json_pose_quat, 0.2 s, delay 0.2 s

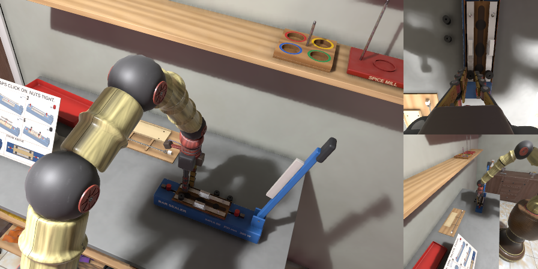R 615 -20 99, 0 0 -100, -99 -11 0, 19. Base. Camera -121 -322 1081, 69 25 -68, 42 -90 9
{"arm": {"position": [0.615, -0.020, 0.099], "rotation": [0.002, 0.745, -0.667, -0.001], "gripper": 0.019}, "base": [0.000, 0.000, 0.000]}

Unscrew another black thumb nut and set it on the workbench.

{"arm": {"position": [0.617, -0.020, 0.099], "rotation": [0.003, 0.976, -0.220, 0.000], "gripper": 0.009}}
